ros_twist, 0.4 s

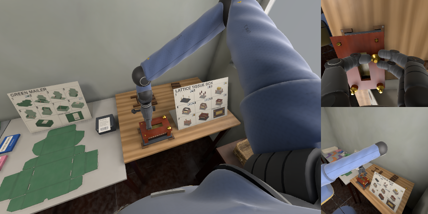R 583 -104 925, 0 0 -100, 99 -16 0, 14, tips 0 -20 158, 15 18 159, -15 16 159. Base. Head -19 48. Camera 131 -31 1588, 63 -22 -75, -33 -94 0

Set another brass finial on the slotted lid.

twist: {linear: {x: 0.000, y: 0.000, z: 0.008}, angular: {x: 0.00, y: 0.00, z: 0.00}}
gripper: {position: 0.000}
thumb: {thumb_x: 0.000, thumb_y: 0.000, thumb_z: 0.000}
index: {index_x: 0.000, index_y: 0.000, index_z: 0.000}
middle: {middle_x: 0.000, middle_y: 0.000, middle_z: 0.000}
cmd_vel: {linear: {x: 0.000, y: 0.000}, angular: {z: 0.000}}
head: {pan: 0.00, tilt: 0.00}
